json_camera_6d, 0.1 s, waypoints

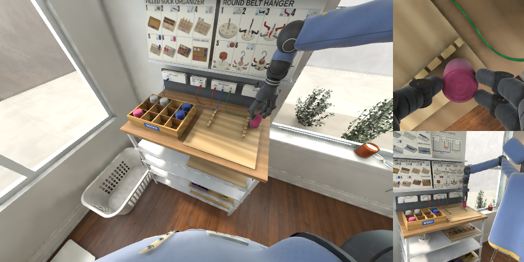R 331 -85 706, 1 68 73, 92 -29 25, 42, tips 0 -32 176, 15 31 178, -15 33 178. Camera 547, 0 -68 -73
{"arm": {"position": [0.331, -0.085, 0.706], "rotation": [-0.384, -0.675, 0.630, 0.923, -0.287, 0.255], "gripper": 0.042, "thumb": [0.000, -0.032, 0.176], "index": [0.015, 0.031, 0.178], "middle": [-0.015, 0.033, 0.178]}}

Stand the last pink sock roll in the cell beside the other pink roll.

{"arm": {"position": [0.319, -0.114, 0.675], "rotation": [-0.383, -0.677, 0.628, 0.924, -0.285, 0.257], "gripper": 0.026, "thumb": [0.000, -0.027, 0.175], "index": [0.015, 0.026, 0.177], "middle": [-0.015, 0.028, 0.177]}}
